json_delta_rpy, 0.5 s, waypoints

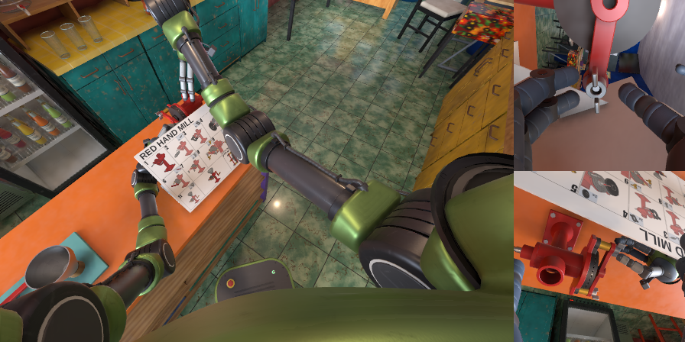R 722 51 349, -9 8 -99, -93 34 11, 126, tips 0 -75 146, 12 74 147, -12 74 147. L 698 159 173, 66 -75 0, 5 5 100, 33, tips 0 25 145, 12 -25 146, -12 -24 147. Base. Camera 101 -14 782, 49 -12 -87, -23 -97 0

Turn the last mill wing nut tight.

{"right": {"position": {"x": 0.4, "y": -0.5, "z": 0.0}, "rotation": {"roll": 0.5, "pitch": -0.2, "yaw": -0.5}}, "left": {"position": {"x": 0.0, "y": -0.1, "z": 0.0}, "grip": 0.12, "thumb": {"thumb_x": 0.0, "thumb_y": -9.7, "thumb_z": 0.0}, "index": {"index_x": 0.0, "index_y": 7.6, "index_z": 0.0}, "middle": {"middle_x": 0.0, "middle_y": 9.5, "middle_z": 0.0}}}
